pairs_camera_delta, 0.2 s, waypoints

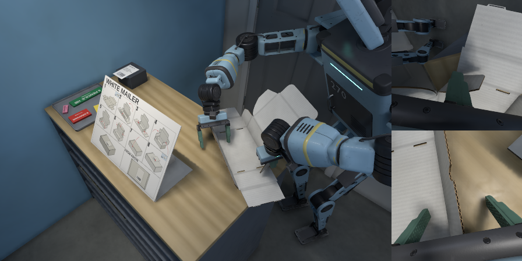R 80 48 1108, 13 96 26, -97 18 -19, 104. L 282 123 977, 18 54 82, -95 31 1, 0. Base. Camera 836, -2 -71 -71

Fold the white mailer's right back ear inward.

R: position x=+0 y=+10 z=+8 rotation rx=+0.0 ry=-1.0 rz=+1.2 grip=+1 | L: position x=-18 y=-22 z=+19 rotation rx=-3.4 ry=-2.5 rz=+2.2 | base forward=+0 left=+0 turn_left=+0.0
